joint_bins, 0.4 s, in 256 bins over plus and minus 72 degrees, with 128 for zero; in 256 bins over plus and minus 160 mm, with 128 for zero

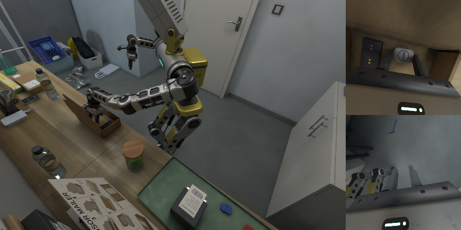R joints -44 49 52 133 67 -99 8, 243 -437 890, 17 0 -98, 1 -100 1, 30. L joints 67 -9 -90 45 50 -79 97, 545 -21 770, 27 21 -94, 60 -80 -1, 51. Torso joints 397. Base. Camera 333 787 1602, -26 -64 -72, -95 31 7

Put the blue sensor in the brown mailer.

128 128 128 128 128 128 128 69 128 128 128 128 128 128 128 152 128 128 128 128
